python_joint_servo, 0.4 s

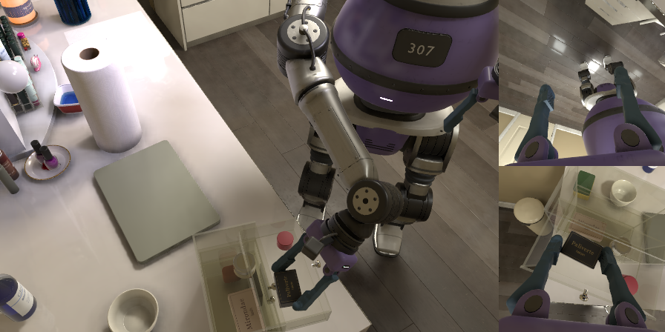R joints 76 0 -90 36 -141 77 -82, 731 -162 171, 48 -48 -74, -76 -65 -7, 63. L joints 101 32 -93 112 -80 89 -101, 414 110 314, 0 0 -100, 0 -100 0, 100. Torso joints 292. Camera 1039 -147 892, -59 -17 -79, -27 96 -1
right.servo_j([1.332, -0.007, -1.579, 0.632, -2.463, 1.338, -1.428])
right.gripper.move(0.063)
left.servo_j([1.762, 0.566, -1.619, 1.951, -1.401, 1.561, -1.760])
left.gripper.move(0.100)
torso.move(0.292)

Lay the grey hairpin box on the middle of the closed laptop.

right.servo_j([1.412, 0.059, -1.561, 0.795, -2.426, 1.462, -1.421])
right.gripper.move(0.051)
